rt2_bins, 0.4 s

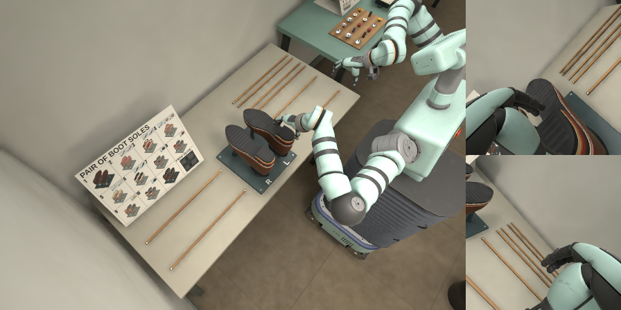R 390 62 321, 0 0 -100, 100 2 0, 71, tips 12 -3 104, 18 81 105, 3 81 105. L 429 334 227, 0 0 -100, -100 0 0, 76, tips 13 4 105, 18 -84 105, 3 -85 105. Base. Camera 170 917 1158, 32 -35 -88, -74 -67 -1

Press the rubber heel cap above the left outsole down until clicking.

0 128 128 128 128 128 128 31 128 128 128 128 128 128 128 128 128 128 128 117 128 128 128 31 128 129 128 128 129 128 128 129 128 128 128 128
